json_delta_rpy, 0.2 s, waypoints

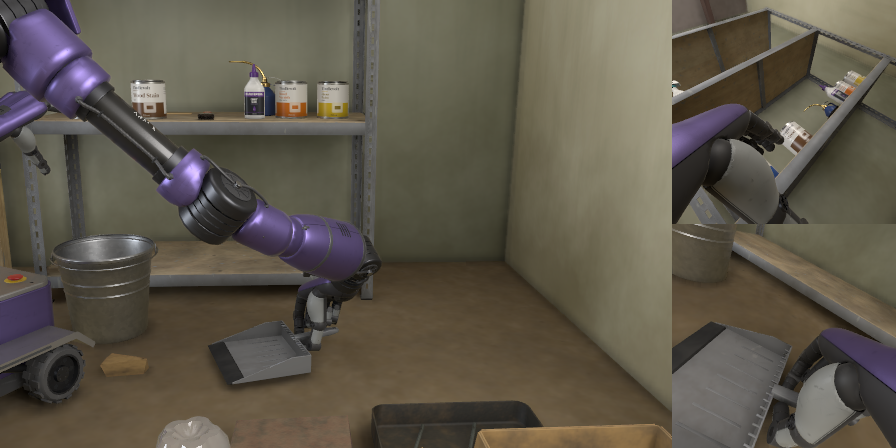R 745 -633 29, -19 16 -97, 67 74 -1, 3, tips 29 61 195, 31 103 197, 11 79 109, -18 75 98, -39 73 89. L 635 93 561, 86 13 -50, -51 27 -82, 168, tips 26 19 216, 37 -182 218, 7 -183 219, -22 -184 213, -49 -181 180. Camera -683 -1417 774, 87 42 -24, 44 -90 1

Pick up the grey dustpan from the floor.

{"right": {"position": {"x": -14.5, "y": -1.7, "z": 23.0}, "rotation": {"roll": 1.6, "pitch": 2.0, "yaw": -3.4}, "grip": 0.00, "thumb": {"thumb_x": 2.7, "thumb_y": 19.7, "thumb_z": -7.9}, "index": {"index_x": 4.0, "index_y": -20.0, "index_z": -10.0}, "middle": {"middle_x": 0.0, "middle_y": 0.0, "middle_z": -0.1}, "ring": {"ring_x": 0.0, "ring_y": 1.0, "ring_z": -1.0}, "little": {"little_x": 0.7, "little_y": 0.0, "little_z": -0.1}}, "left": {"position": {"x": -0.2, "y": 0.1, "z": 0.1}, "thumb": {"thumb_x": 0.0, "thumb_y": -0.1, "thumb_z": 0.0}, "index": {"index_x": 0.0, "index_y": 0.1, "index_z": 0.0}, "middle": {"middle_x": 0.0, "middle_y": 0.1, "middle_z": 0.0}, "little": {"little_x": 0.0, "little_y": 0.1, "little_z": 0.0}}}
